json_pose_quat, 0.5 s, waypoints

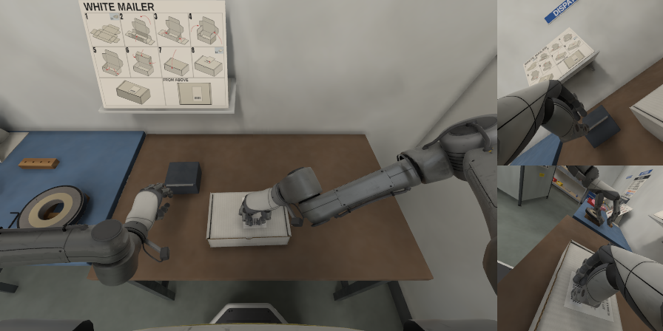R 425 -19 95, -5 3 -100, 14 99 3, 12, tips 16 37 134, 25 64 135, 7 67 136, -12 65 131. L 460 253 168, 57 -3 -82, -82 4 -57, 14, tips 16 -35 135, 24 -65 135, 6 -66 135, -11 -66 131. Base. Head 0 52. Camera 130 2 759, 62 0 -78, 0 -100 0
{"right": {"position": [0.425, -0.019, 0.095], "rotation": [0.024, -0.067, -0.997, -0.015], "gripper": 0.012, "thumb": [0.016, 0.037, 0.134], "index": [0.025, 0.064, 0.135], "middle": [0.007, 0.067, 0.136], "ring": [-0.012, 0.065, 0.131]}, "left": {"position": [0.460, 0.253, 0.168], "rotation": [0.206, -0.657, 0.691, -0.218], "gripper": 0.014, "thumb": [0.016, -0.035, 0.135], "index": [0.024, -0.065, 0.135], "middle": [0.006, -0.066, 0.135], "ring": [-0.011, -0.066, 0.131]}, "base": [0.000, 0.000, 0.000], "head": [0.000, 0.899]}

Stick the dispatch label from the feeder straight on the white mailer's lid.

{"right": {"position": [0.419, -0.022, 0.088], "rotation": [0.032, -0.067, -0.997, -0.010], "gripper": 0.013, "middle": [0.008, 0.070, 0.139]}, "left": {"position": [0.460, 0.254, 0.168], "rotation": [0.206, -0.659, 0.691, -0.216]}, "head": [-0.001, 0.899]}
